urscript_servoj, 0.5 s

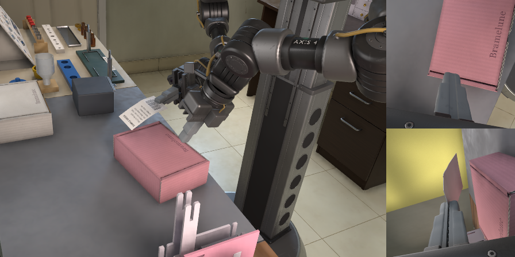R joints -17 13 -56 98 49 6 97, 363 -90 142, 98 16 -14, -14 2 -99, 0. L joints 60 33 -95 112 -50 -36 56, 438 105 166, 23 -35 -91, -97 3 -26, 0. Torso joints 898. Base. Camera 960 670 668, -59 -61 -53, -76 64 10
servoj([-0.3038, 0.2346, -0.9808, 1.7041, 0.8495, 0.1072, 1.6946]) # right
rq_move(255) # right
servoj([1.0528, 0.5832, -1.6503, 1.9555, -0.8761, -0.6281, 0.9743]) # left
rq_move(255) # left
set_torso([0.898])
set_base([0.000, 0.000, 0.0000])

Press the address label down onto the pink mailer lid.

servoj([-0.2125, 0.0646, -1.0332, 1.5323, 0.8009, 0.0862, 1.6587]) # right
servoj([1.0748, 0.3677, -1.6745, 1.7763, -0.9957, -0.6781, 1.1034]) # left
rq_move(254) # left
set_base([0.000, 0.000, -0.0002])
